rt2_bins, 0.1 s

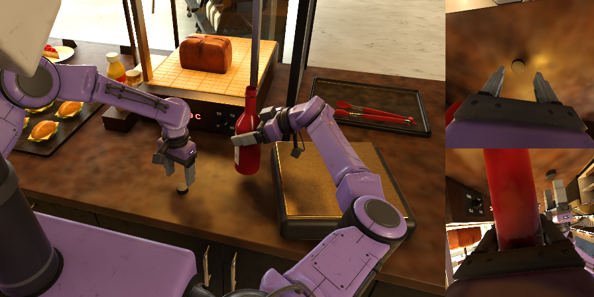R 658 -101 167, 12 87 -49, -99 13 0, 78. L 553 53 58, 0 0 -100, 29 96 0, 62. Camera -86 -266 728, 74 22 -63, 28 -96 -1

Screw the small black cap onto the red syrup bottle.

0 128 128 128 128 128 128 72 128 128 121 128 128 128 88
